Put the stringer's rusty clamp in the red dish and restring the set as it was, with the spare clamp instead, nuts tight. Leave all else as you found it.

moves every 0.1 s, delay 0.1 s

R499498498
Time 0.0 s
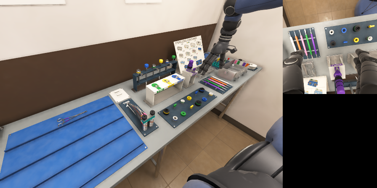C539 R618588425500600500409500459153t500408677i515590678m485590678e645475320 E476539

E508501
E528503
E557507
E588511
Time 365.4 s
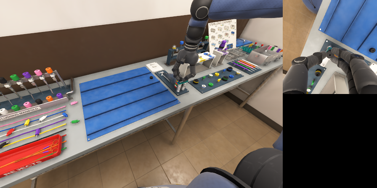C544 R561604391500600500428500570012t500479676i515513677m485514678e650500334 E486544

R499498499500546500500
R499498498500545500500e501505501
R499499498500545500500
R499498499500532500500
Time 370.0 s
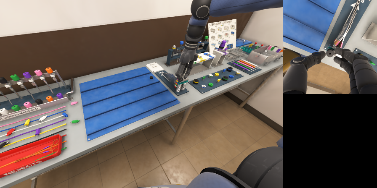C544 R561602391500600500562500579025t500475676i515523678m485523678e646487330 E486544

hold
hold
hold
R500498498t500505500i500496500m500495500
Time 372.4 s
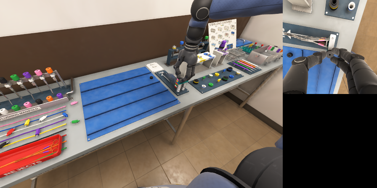C544 R561604391500600500538500408012t500479676i515514677m485512678e649494332 E486544

R500498498500546500500e503506501
R500498498500546500500
R500498498500546500500e503506501
R500498498500545500500
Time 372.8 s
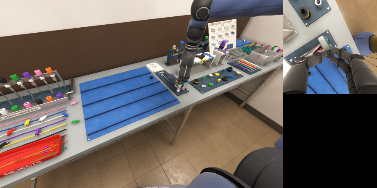C544 R561604391500600500469500405012t500479676i515514677m485512678e649496333 E486544

R500498498500545500500e502506501
R500498498500546500500
R499498498500546500500e502505501
R499498498500546500500
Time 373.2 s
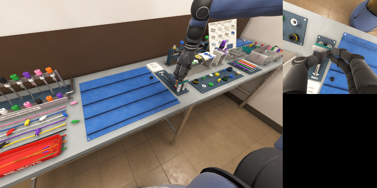C544 R561604391500600501420500440012t500479676i515514677m485512678e650497333 E486544

R499498497500546500500e503505501
R499498497500546500500
R499498497500546500500e503505500
R499498499500542501500t500516494i500493497
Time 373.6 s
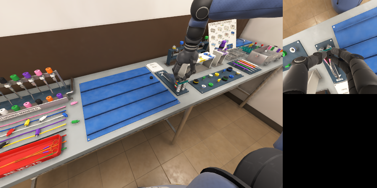C544 R561604391500600501400500506011t500479676i515511676m485515678e650499334 E486544

R499498500500531501500t500515494i500496498m500483493
R499498500500521500500t500516494m500482493e501502501
R500499500500516500500i500497499m500481492
R500499500500515500500t500516494
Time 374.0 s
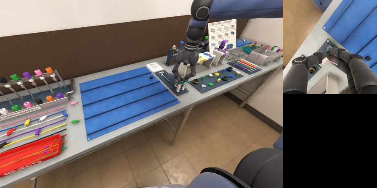C544 R561604391500600500413500550010t500480676i515509676m485516679e651500334 E486544

R500499499500500500500m500480492
hold
hold
hold
